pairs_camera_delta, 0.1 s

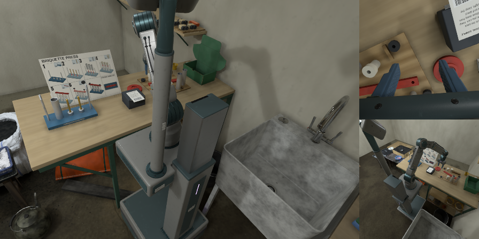R -183 -311 1361, -11 76 64, -94 13 -32, 60. Base. Camera 866, 11 -76 -65

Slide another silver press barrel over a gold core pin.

position x=+46 y=-12 z=+31 rotation rx=-0.3 ry=+3.6 rz=+2.8 | base forward=+0 left=+0 turn_left=+0.0
